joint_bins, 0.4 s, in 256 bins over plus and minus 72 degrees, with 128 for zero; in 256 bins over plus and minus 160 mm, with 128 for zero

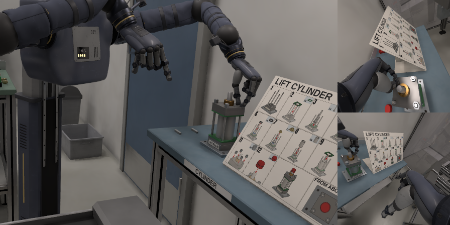R joints 91 48 -68 129 69 -89 86, 468 -110 254, 1 26 -97, 100 -5 0, 72, tips 15 -12 123, 15 106 124, 6 44 74, -10 40 66, -21 39 60. L joints 115 40 -121 95 80 -45 59, 632 159 166, -1 -13 -99, -99 10 0, 0, tips 17 -37 124, 17 -56 125, 7 -45 63, -10 -42 56, -22 -42 51. Torso joints 682. Base. Camera 1055 -956 427, -51 82 -26, 84 54 9

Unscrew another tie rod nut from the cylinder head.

128 128 128 128 128 128 128 190 128 128 128 128 128 128 128 128 128 128 128 128 128 128 128 118 132 143 116 162 130 43 7 127 141 132 126 113 133 128 128 128 128 128 128 128 128 128 128 128 128 128
